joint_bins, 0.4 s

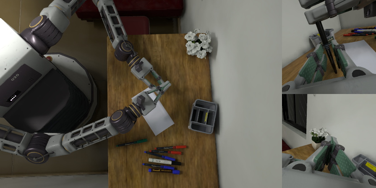R joints 67 -17 -56 62 91 -29 147, 570 434 169, 13 99 -3, 99 -13 -10, 0. L joints -52 64 46 137 9 -27 -116, 552 431 71, 99 -3 -11, -3 -100 0, 24. Torso joints 46. Camera 622 215 1150, -10 12 -99, 73 68 1

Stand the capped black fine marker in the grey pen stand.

128 128 128 128 128 128 128 0 130 124 127 130 132 128 122 55 128
